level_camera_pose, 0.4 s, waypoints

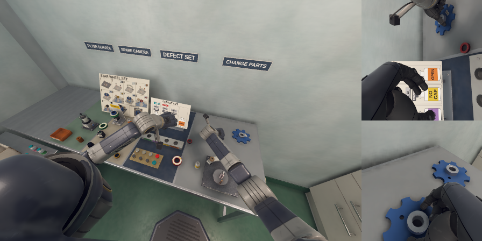R 226 672 499, -9 90 43, 98 0 21, 35, tips 15 12 124, 15 81 125, 6 44 75, -10 40 66, -22 39 60. L -75 522 449, -23 83 52, -91 0 -41, 35, tips 15 -22 125, 24 -72 125, 7 -72 125, -10 -40 66, -21 -39 60. Base. Camera 1575, 0 73 68, 100 0 0
R557668375491590543598500521035t500500500i500500500m500500500r500500500l500500500 L481630362477583552409500459035t500500500i500500500m500500500r500500500l500500500 B500500500

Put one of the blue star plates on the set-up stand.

R557668375491590542598500521024t499507500i500491500 Lr500501499
